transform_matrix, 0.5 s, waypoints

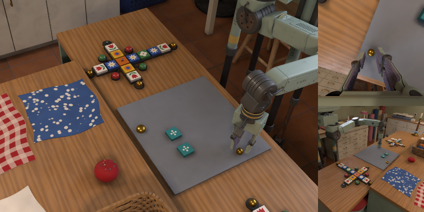R 657 283 46, 0 0 -100, 15 -99 0, 30. Camera 1446 625 1054, -52 -45 -73, -70 72 5
matrix: 0.989 0.148 0.003 0.657 0.148 -0.989 0.002 0.283 0.004 -0.002 -1.000 0.046; gripper: 0.030

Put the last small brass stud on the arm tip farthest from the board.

matrix: 0.989 0.148 0.003 0.658 0.148 -0.989 0.001 0.283 0.004 -0.001 -1.000 0.031
